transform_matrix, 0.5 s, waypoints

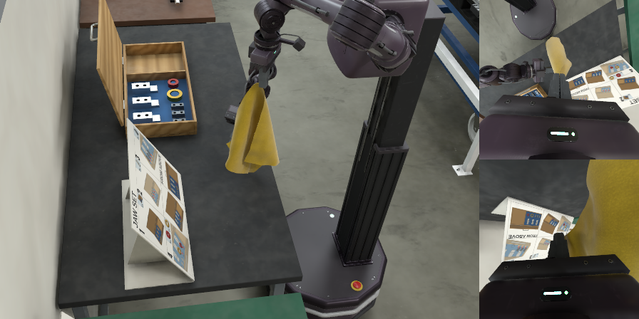R 447 72 138, 50 73 -47, -82 57 0, 0. L 376 131 421, 0 0 -100, 54 84 0, 0. Base. Camera 678 1366 1348, -14 -70 -70, -99 15 5
right matrix: -0.267 -0.823 0.501 0.447 -0.385 0.568 0.727 0.072 -0.883 0.001 -0.469 0.138; gripper: 0.000
left matrix: -0.843 0.538 -0.004 0.376 0.538 0.843 0.002 0.131 0.004 -0.001 -1.000 0.421; gripper: 0.000
base: 0.000 0.000 0.000

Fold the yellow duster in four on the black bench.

right matrix: -0.267 -0.823 0.502 0.447 -0.385 0.568 0.727 0.071 -0.883 0.001 -0.469 0.138
left matrix: -0.843 0.537 -0.004 0.376 0.537 0.843 0.002 0.131 0.005 0.000 -1.000 0.421
